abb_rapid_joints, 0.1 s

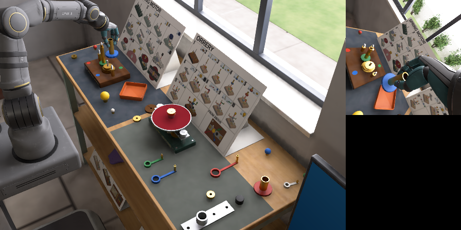R joints 101 -23 127 98 24 32 -8, 475 289 230, 0 -1 -100, 90 43 -1, 14, tips 13 24 104, 20 50 105, 5 50 105. Torso joints 527. Base. Camera -1 -1002 1043, 38 64 -66, 86 -51 0
MoveAbsJ [100.8,-22.9,126.9,98.1,24.3,32.3,-7.9], vmax, fine, tool0;
g_MoveTo 13.5;
Set_thumb [13.2,23.9,104.4];
Set_index [19.6,50.4,104.5];
Set_middle [4.6,49.6,104.9];
Set_torso [527.2];
Set_base [0.0,0.0,0.0];

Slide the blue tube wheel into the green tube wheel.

MoveAbsJ [104.1,-34.6,130.0,83.3,36.3,38.3,-15.4], vmax, fine, tool0;
g_MoveTo 0.0;
Set_thumb [13.3,35.9,101.2];
Set_index [18.8,46.0,103.0];
Set_middle [4.4,42.1,101.4];
Set_base [0.0,0.2,0.0];
